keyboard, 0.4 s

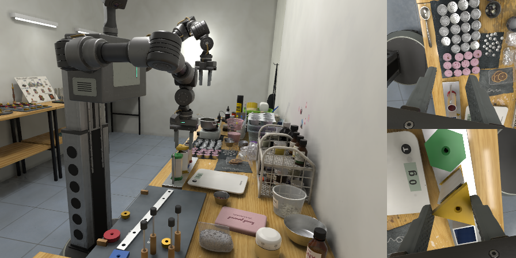R -30 328 1039, 0 100 0, -98 0 20, 49. L 66 91 1444, 0 100 0, 87 0 -49, 40. Base. Camera 461, 1 24 97, 100 -4 0

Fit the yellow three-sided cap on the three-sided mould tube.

R> f12 x10
